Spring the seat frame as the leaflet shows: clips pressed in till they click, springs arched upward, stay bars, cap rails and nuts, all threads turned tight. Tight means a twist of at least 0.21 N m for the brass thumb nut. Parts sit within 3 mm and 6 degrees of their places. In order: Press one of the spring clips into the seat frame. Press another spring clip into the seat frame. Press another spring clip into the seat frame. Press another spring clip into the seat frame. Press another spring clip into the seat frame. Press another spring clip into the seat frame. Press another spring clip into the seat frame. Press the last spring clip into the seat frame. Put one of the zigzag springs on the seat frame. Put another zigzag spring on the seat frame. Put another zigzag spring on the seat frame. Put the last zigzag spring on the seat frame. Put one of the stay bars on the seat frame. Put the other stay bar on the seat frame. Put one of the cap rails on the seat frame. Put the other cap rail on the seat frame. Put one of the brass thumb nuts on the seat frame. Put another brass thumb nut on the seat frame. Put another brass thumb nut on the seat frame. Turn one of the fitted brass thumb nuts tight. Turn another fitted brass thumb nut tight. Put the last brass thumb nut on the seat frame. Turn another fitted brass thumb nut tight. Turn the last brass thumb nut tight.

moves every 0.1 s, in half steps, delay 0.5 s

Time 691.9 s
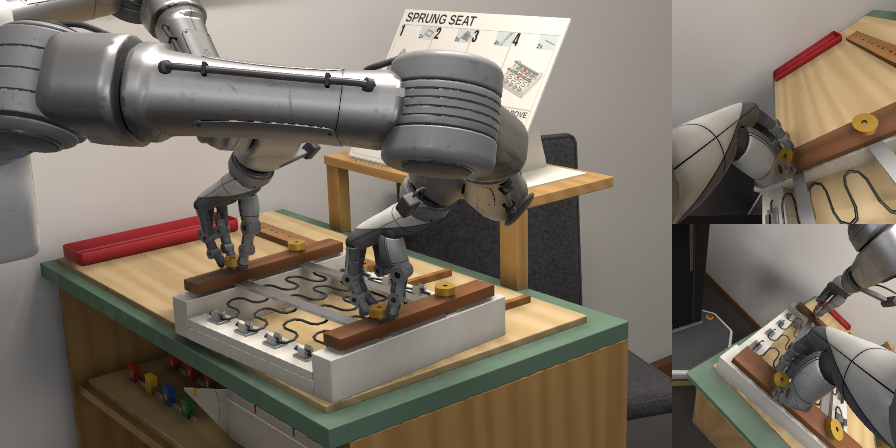C515 R506619590500600500425500566021t515532634i526569635m507570635r489546560e519542496 L454619651500600500576500435020t515469634i527433635m506431635r489453560e422518680

Rt500498500m500502500 Li500496499
R496498501r500499503 Lt500501500i500496500r500501503
R496498501501492498500t500499500m500501500r500499506 L496500499500492500500r501503507
R496498501501454498500t500499500 L496498499500454500500r501503507
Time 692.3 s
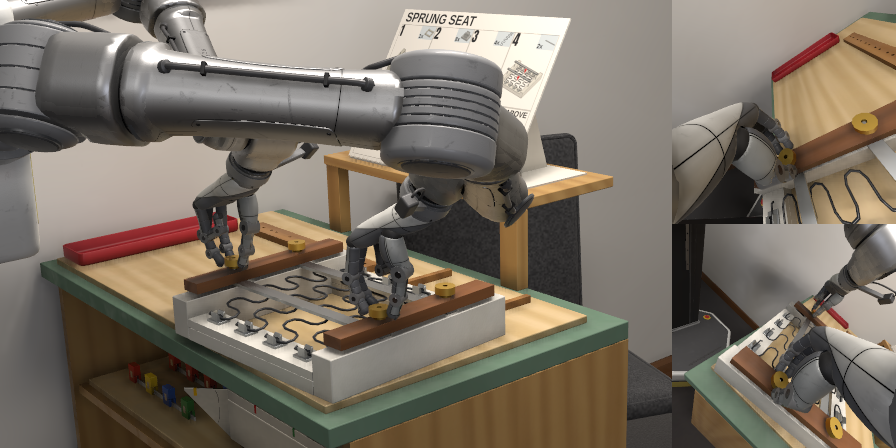C515 R506619590500600500425500566024t515530634i526571635m507571635r489545561e519542496 L454619651500600500576500434024t515471634i526431635m506430635r489453560e422518680

R498496501498412499500r500499506 L496498501500414500500r500502507
R499496502498392499500r500499505e511506607 L497498503498392499500e482518520
R497496503498388499500 L497498503498388499500r500500503
R496494501498386499500 L496496501498386499500e464510531
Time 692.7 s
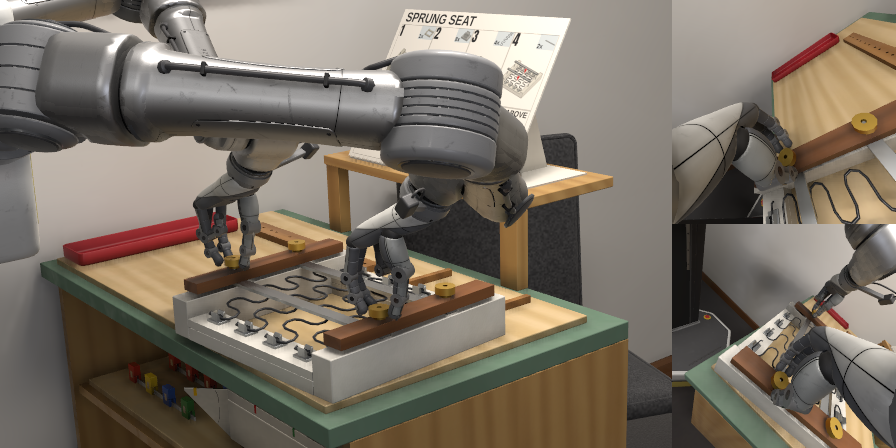C515 R506619590500600500424500564028t515529634i526573635m507573635r489544564e519542496 L454619651500600500577500436030t515473634i526427635m506427635r489455563e422518680

R494496498498386499500 L496496499498386499500r500500501
R496496499499386498500 L496496499498386499500e445506541
R496498499499386498500 L496498499498386499500
R498498499497386497500 L498498499498386499500e430492541
